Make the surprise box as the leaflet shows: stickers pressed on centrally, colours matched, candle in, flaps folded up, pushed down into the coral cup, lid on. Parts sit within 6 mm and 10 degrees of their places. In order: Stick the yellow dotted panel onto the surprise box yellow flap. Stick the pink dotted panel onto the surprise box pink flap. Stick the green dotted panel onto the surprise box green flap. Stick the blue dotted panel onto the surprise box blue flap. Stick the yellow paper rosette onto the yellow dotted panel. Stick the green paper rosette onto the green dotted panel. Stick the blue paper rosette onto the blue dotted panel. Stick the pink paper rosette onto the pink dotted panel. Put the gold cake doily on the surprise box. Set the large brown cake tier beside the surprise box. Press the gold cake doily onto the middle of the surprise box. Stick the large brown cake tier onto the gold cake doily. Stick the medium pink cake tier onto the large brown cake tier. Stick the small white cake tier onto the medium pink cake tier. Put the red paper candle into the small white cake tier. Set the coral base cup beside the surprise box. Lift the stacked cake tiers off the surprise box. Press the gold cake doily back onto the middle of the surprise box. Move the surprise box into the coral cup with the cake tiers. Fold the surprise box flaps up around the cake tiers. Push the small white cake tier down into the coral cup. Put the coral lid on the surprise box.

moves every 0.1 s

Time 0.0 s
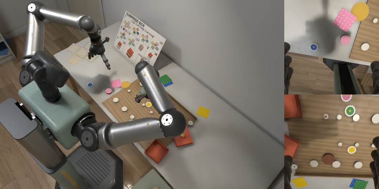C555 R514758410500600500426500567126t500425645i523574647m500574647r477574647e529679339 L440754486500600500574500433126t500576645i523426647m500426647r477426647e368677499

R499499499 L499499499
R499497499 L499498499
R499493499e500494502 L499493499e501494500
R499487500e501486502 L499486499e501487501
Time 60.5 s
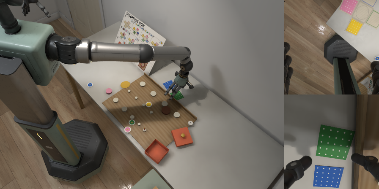C555 R567802466495600497420494440062t500459639i523602629m500539640r477603629e505698446 L340716552500600500597500477126t500576645i523426647m500426647r477426647e270639529

R498497497500537499500
R497497498500538499500
R497497498500538499500
R497498497500538499500
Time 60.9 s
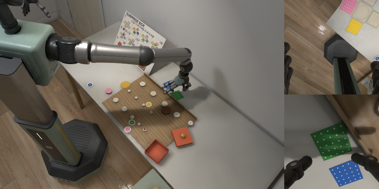C555 R566802465496600499400496493062t500459639i523602629m500539640r477603629e505698441 L340716552500600500597500477126t500576645i523426647m500426647r477426647e270639529

R497498498500538499500
R498498498500538499500
R498499498500538500500
R497500498499538500500
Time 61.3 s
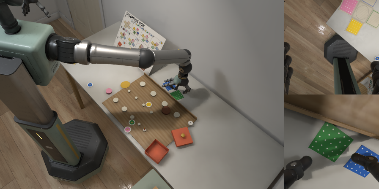C555 R566802465498600501413498549062t500459639i523602629m500539640r477603629e506697436 L340716552500600500597500477126t500576645i523426647m500426647r477426647e270639529

R497500498499538499500
R498500498499538499500
R498501498499536500500
R497508498499526500500
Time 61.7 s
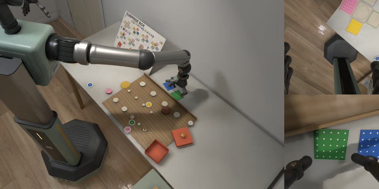C555 R565803464500600500451499587062t500459639i523602629m500539640r477603629e506697434 L340716552500600500597500477126t500576645i523426647m500426647r477426647e270639529

R497514498499515500500e498506508
R498509499500506500500
R499502500
R498499498
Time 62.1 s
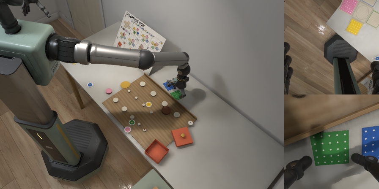C555 R565807464500600500459500591062t500459639i523602629m500539640r477603629e505699436 L340716552500600500597500477126t500576645i523426647m500426647r477426647e270639529

hold
hold
hold
hold
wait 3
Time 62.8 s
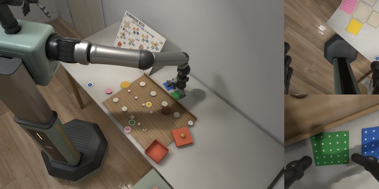C555 R565807464500600500459500591062t500459639i523602629m500539640r477603629e505699436 L340716552500600500597500477126t500576645i523426647m500426647r477426647e270639529

R498504499
R498509499500500499500
R498511499
R499509499
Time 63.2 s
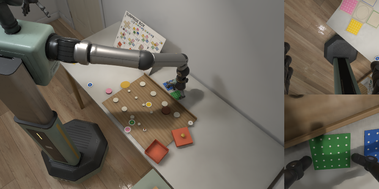C555 R565810464500600500459500591062t500459639i523602629m500539640r477603629e505700437 L340716552500600500597500477126t500576645i523426647m500426647r477426647e270639529

R499507499
R498506500
R498506499
R498507499
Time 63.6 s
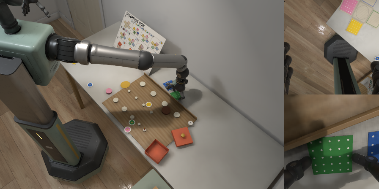C555 R565813464501600500459500591061t500460638i523602629m500539640r477603629e505702438 L339716552500600500597500477126t500576645i523426647m500426647r477426647e270639529

R498507500
hold
Rt500498501
hold
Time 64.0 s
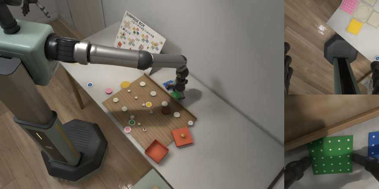C555 R565813464501600500459501591061t500460638i523602629m500539640r477603629e504703439 L339716552500600500597500477126t500576645i523426647m500426647r477426647e270639529

Rt500501499m500498498
R498507499500500500500t500505494m500495493
hold
R498506500t500504499i500499501m500496500r500499501
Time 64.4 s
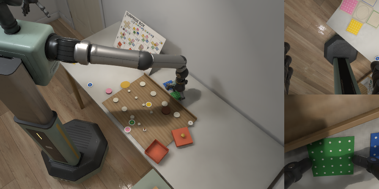C555 R565814464502600499459502591059t500462633i523602629m500538635r477603629e504703439 L339716552500600500597500477126t500576645i523426647m500426647r477426647e270639529

R498503500501500500500t500504503i500496504m500492502r500496504
Rt500505503i500494505m500489502r500494505
R499504499i500494505r500494505
Rt500507499i500494505m500488498r500494505
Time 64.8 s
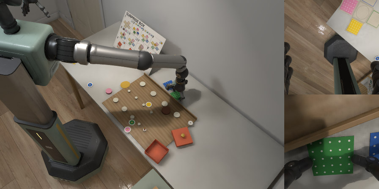C555 R565814464502600500459501591058t500462635i523597634m500538637r477598633e504703439 L339716552500600500597500477126t500576645i523426647m500426647r477426647e270639529

Ri500494505m500488497r500494505
Ri500493505r500493505
hold
hold
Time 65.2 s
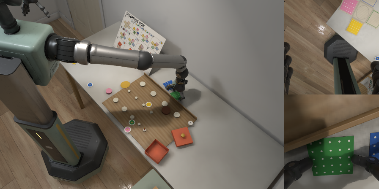C555 R565814464502600499459501591058t500462635i523593637m500538637r477592638e504703439 L339716552500600500597500477126t500576645i523426647m500426647r477426647e270639529

R498487499500500500500t500506499i500494504m500490498r500494504
R497468501t500505499i500493504m500491498r500493504
R488453505500497499500t500504499m500493499r500495503
R474451512500493499500i500498501r500499501
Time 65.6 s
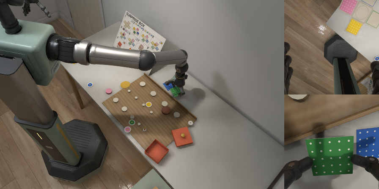C555 R562800466502600499456502590057t500462635i523586641m500537637r477586641e506694431 L340716552500600500597500477126t500576645i523426647m500426647r477426647e270639529

R458464521500487500500i500499500m500494499r500499500
R446484530500481501500t500503499i500500499r500501499
R441496534499477501500i500502499m500495499r500504497
R441499534500475500500i500503498r500503498
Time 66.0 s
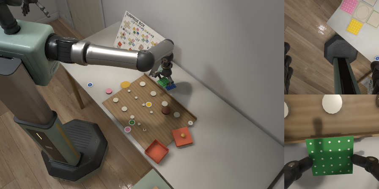C555 R541794477502600499435502576058t500462635i523585641m500537637r477587641e505687423 L339716552500600500597500477126t500576645i523426647m500426647r477426647e270639529

R440500533500475500500i500504498r500502498
R439499533500474501500r500501499
R439499534500474501500i500502499r500502499
R440499533500475500500
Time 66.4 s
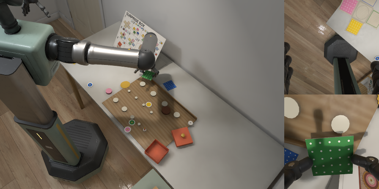C555 R512794494502600500409502541058t500462635i523590639m500537637r477590639e506690427 L340716552500600500597500477126t500576645i523426647m500426647r477426647e270639529

R440500533500475501500i500502499
R440500534500475501500r500501499e499517538
R440499534500475500500e497516543
R440498534500475500500e494516547
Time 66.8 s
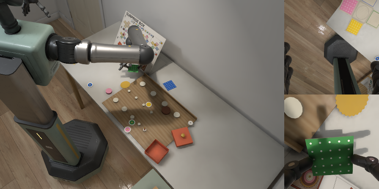C555 R486794510501600501400501504058t500462635i523591638m500537637r477591638e506697442 L340716552500600500597500477126t500576645i523426647m500426647r477426647e270639529

R439499533499475501500e491513551
R439500533500475501500e487504557
R439500534500474500500e483494562
R439499534500475500500e476487567
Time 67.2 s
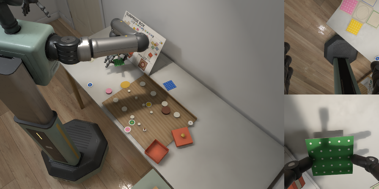C555 R459794525500600500406501465058t500462635i523591638m500537637r477591638e500698466 L340716552500600500597500477126t500576645i523426647m500426647r477426647e270639529

R440498534500475500500e471485564
R439498534500475500500e464485563
R440499532500475500500e459493557
R441500532500476500500e455500551
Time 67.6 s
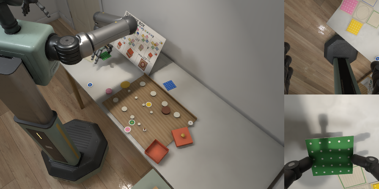C555 R433794540501600500426501433058t500462635i523591638m500537637r477591638e485693493 L339716552500600500597500477126t500576645i523426647m500426647r477426647e270639528

R440503532500478501500
R444509530500483501500
R452518525500489501500
R464525518500494500500
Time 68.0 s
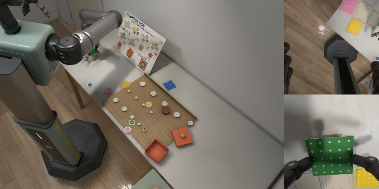C555 R411801553500600499443499418058t500462635i523591638m500537637r477591638e464697510 L339716552500600500597500477126t500576645i523426647m500426647r477426647e270639528

R478524511
R488519505
R495511502501500501500
hold
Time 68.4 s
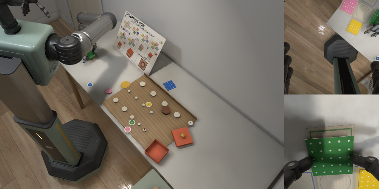C555 R406808555500600499444500417058t500462635i523591638m500537637r477591638e455702514 L339716552500600500597500477126t500576645i523426647m500426647r477426647e270639528

hold
hold
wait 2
R502499499
hold
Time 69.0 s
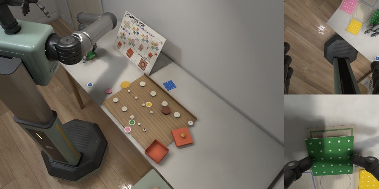C555 R406808555500600500444500417058t500462635i523591638m500537637r477591638e456702514 L339716552500600500597500477126t500576645i523426647m500426647r477426647e270639528

R502499499
hold
hold
hold
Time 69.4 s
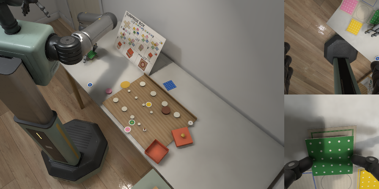C555 R407808555500600500444500417058t500462635i523591638m500537637r477591638e456702513 L339716552500600500597500477126t500576645i523426647m500426647r477426647e270639528

R500505497
R499511495499499500500
R499513496499499501500
R500511497
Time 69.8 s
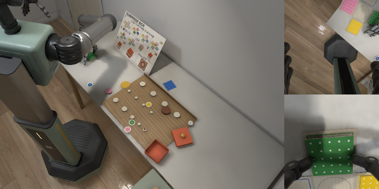C555 R406812554499600499445498417058t500462635i523591638m500537637r477591638e455704513 L339716552500600500597500477126t500576645i523426647m500426647r477426647e270639528

R500509498
R500508499
R500507499
R500508498
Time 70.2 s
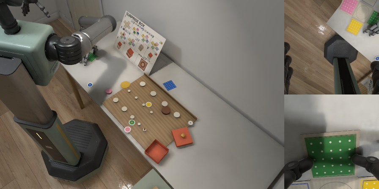C555 R406814555500600500445499417058t500463634i523591638m500538636r477591638e455706513 L339716552500600500597500477126t500576645i523426647m500426647r477426647e270639528

hold
hold
R500503498t500502501m500495500
R500500498500500500500t500500501m500498500
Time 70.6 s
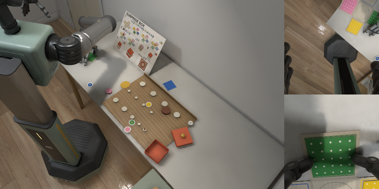C555 R406814555500600500445499417058t500463633i523591638m500539636r477591638e455706513 L339716552500600500597500477126t500576645i523426647m500426647r477426647e270639528

Rm500500501
R500499498t500499501m500501501
Rt500498502m500502502
R500496498t500498503m500502503
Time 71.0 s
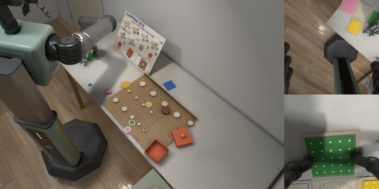C555 R406814554500600500445500417060t500462634i523591638m500539637r477591638e455706513 L339716552500600500597500477126t500576645i523426647m500426647r477426647e270639528

R501486499m500503504
R502474498i500504497m500501503r500504498
R510462493500502500500t500500501i500507495m500499501r500507495
R521457486500506500500t500500501i500509493m500498500r500508494e527474490
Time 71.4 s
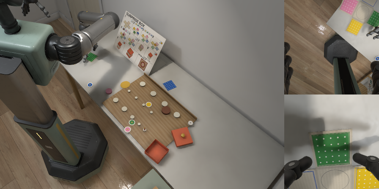C555 R409801553500600500443500418063t500460637i523596635m500541640r477597634e460700512 L339716552500600500597500477126t500576645i523426647m500426647r477426647e270639528

R537467476500512500500t500500501i500507494r500505495
R549481468500517499500t500499501i500505496r500504497e545482471
R554492465500521500500m500499500e545486465
R555497464500524500500r500504497e544491459
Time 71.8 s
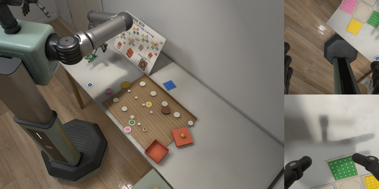C555 R430794539500600501422500437063t500459638i523602630m500540640r477598633e479692499 L339716552500600500597500477126t500576645i523426647m500426647r477426647e270639528

R555500464499525500500r500504496e540498455
R555500463499525500500r500504496e537500451
R554499464500525500500e533498448
R553500464500524500500r500502498e528497447
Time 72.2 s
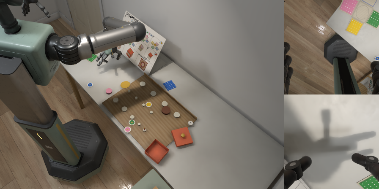C555 R454794523499600500404500471063t500459639i523602629m500540640r477602629e496691477 L339716552500600500597500477126t500576645i523426647m500426647r477426647e270639529

R554499464500524499500
R555499464500525499500
R554500463500525500500
R553500464500525500500
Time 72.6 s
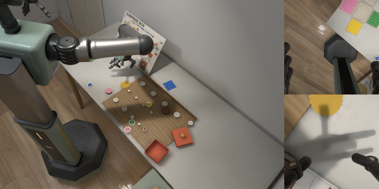C555 R478794508500600501400500508063t500459639i523602629m500540640r477602629e505689451 L340716552500600500597500477126t500576645i523426647m500426647r477426647e270639529

R554499464500525500500
R553498465500524500500
R552499465499524500500
R553499464499525499500
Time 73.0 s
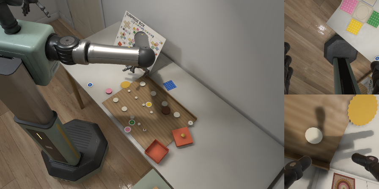C555 R499794494499600500408499540063t500459639i523602629m500540640r477602629e506688429 L340716552500600500597500477126t500576645i523426647m500426647r477426647e270639529

R553499465500525499500
R554499467500525500500
R557498473500525500500
R558498483500523499500
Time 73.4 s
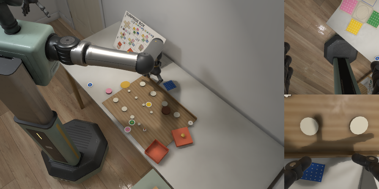C555 R527794479500600500434500575063t500459639i523602629m500540640r477602629e505687419 L340716552500600500597500477126t500576645i523426647m500426647r477426647e270639529

R558502497500521499500
R555507511500518500500
R544516517500512500500
R532525514500506499500e501513546
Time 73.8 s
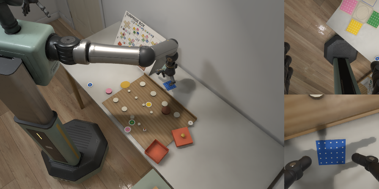C555 R549800483499600500452499588063t500459639i523602629m500540640r477602629e506690433 L340716552500600500597500477126t500576645i523426647m500426647r477426647e270639529

R521525510e499512539
R512519506
R504511501500500499500
hold
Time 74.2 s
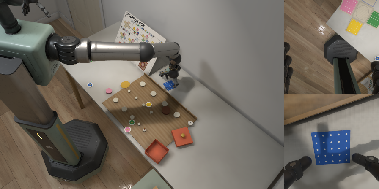C555 R555807485500600500453500588063t500459639i523602630m500540640r477602629e506694444 L340716552500600500597500477126t500576645i523426647m500426647r477426647e269639529

R499498500
hold
R499500500
R498505500
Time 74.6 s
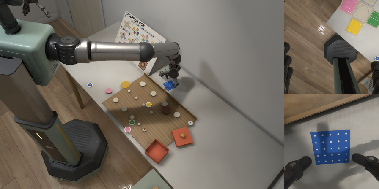C555 R555807486500600500453500588063t500459639i523602630m500540640r477602629e506694445 L340716552500600500597500477126t500576645i523426647m500426647r477426647e270639529

R497509499500501500500
R497510499
R497509500
R498508500
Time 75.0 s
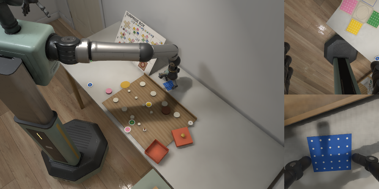C555 R554812486500600500454500589063t500459639i523602630m500540640r477602629e505697446 L340716552500600500597500477126t500576645i523426647m500426647r477426647e270639529

R499507500
R499507499
R498507499
Rt500500501
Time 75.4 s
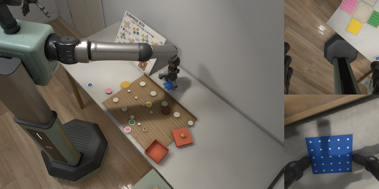C555 R554813486501600500454501589063t500459638i523602630m500540640r477602629e505698448 L339716552500600500597500477126t500576645i523426647m500426647r477426647e270639529

hold
hold
R499507500t500504496m500496495
R499507500500500500500t500506494m500494493
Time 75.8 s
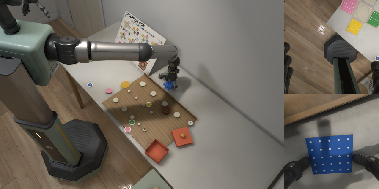C555 R554814486501600499454502589061t500459636i523602630m500538637r477602629e505699448 L339716552500600500597500477126t500576645i523426647m500426647r477426647e270639529

hold
Rt500505499m500497501
R499503500t500502504i500499501m500494502r500497503
Rt500505504i500495504m500490501r500495505
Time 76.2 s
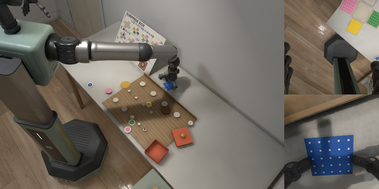C555 R554814486501600499454502589058t500461634i523602630m500537635r477602630e504699449 L339716552500600500597500477126t500576645i523426647m500426647r477426647e270639529

R499503500501500500500i500493506m500489500r500494505
Rt500508500m500488497r500494505
R499505500t500508499i500494505m500488496r500494505
Ri500493505r500493505
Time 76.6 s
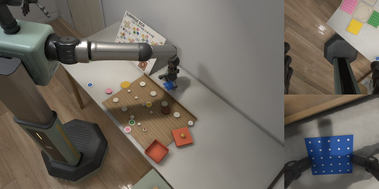C555 R554814486502600499454502589058t500461635i523596635m500537636r477596635e504699449 L339716552500600500597500477126t500576645i523426647m500426647r477426647e270639529

hold
Rt500508499i500495503r500494504
R499502499t500508499i500495504m500490497r500493504
R499487499t500507499i500494504m500492497r500493504
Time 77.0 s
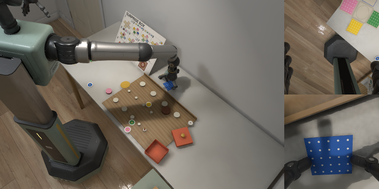C555 R554814486501600499454501589058t500460635i523591639m500536635r477590639e504699449 L339716552500600500597500477126t500576645i523426647m500426647r477426647e270639529

R498468499500499499500t500506499m500493498
R488453494499497499500i500499501m500494498r500496502
R474450488500494500500t500505499i500501499
R457465482500489500500i500503498m500494499r500500499
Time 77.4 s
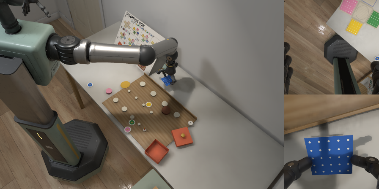C555 R547796483503600499448502586058t500461635i523588641m500536635r477584642e506690434 L340716552500600500597500477126t500576645i523426647m500426647r477426647e270639529

R443484481500484500500i500505496r500502499
R436495494499480500500t500504499i500507495m500495499r500504498
R435499511499477501500i500508494r500504498
R440500528500477501500r500503498
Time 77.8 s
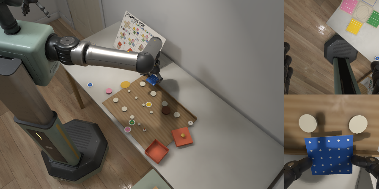C555 R523794482503600499428503569058t500461635i523590640m500537635r477587640e505687420 L339716551500600500597500477126t500576645i523426647m500426647r477426647e270639529

R442500537500477501500r500503498
R444499542500477501500
R448499542500477501500i500506496e503502547
R448499543500477501500e500500553
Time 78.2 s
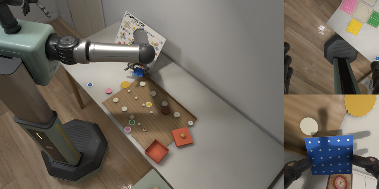C555 R496794502502600500407502536058t500461635i523592638m500537635r477590638e506689435 L340716552500600500597500477126t500576645i523426647m500426647r477426647e270638529

R448498544500477500500r500501499
R447499544500477500500
R447499544500478501500
R447499543500477501500
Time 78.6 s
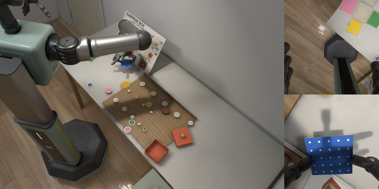C555 R473794522501600500400501501058t500461635i523594636m500537635r477591638e503690460 L340716552500600500597500477126t500576645i523426647m500426647r477426647e270639529

R448499542500477500500e476502561
R447499544501477500500e471501560
R446499545501477501500e466501558
R447499542500478501500
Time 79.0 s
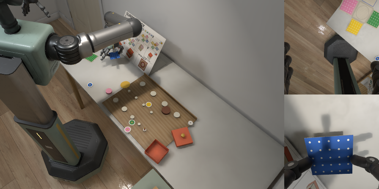C555 R451794542500600501406501467058t500461635i523594636m500537635r477591638e491690485 L339716552500600500597500477126t500576645i523426647m500426647r477426647e270638529

R447498543500477500500
R447499543500477500500
R447499543500477500500
R447499543501477500500
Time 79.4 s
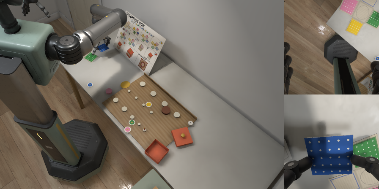C555 R428794561501600500423500436058t500461635i523594636m500537635r477591638e471691506 L339716552500600500597500477126t500576645i523426647m500426647r477426647e270638529

R448500542501478501500
R449505541500482501500
R453511539500486500500
R460518532501491500500
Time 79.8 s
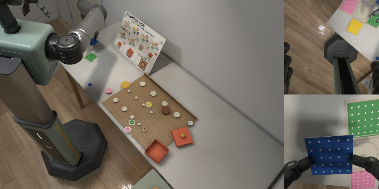C555 R406798580500600499442499418058t500461635i523594636m500537635r477591638e442694520 L339716552500600500597500477126t500576645i523426647m500426647r477426647e270638529

R471523523501496500500
R482524514
R491518508
R497509503
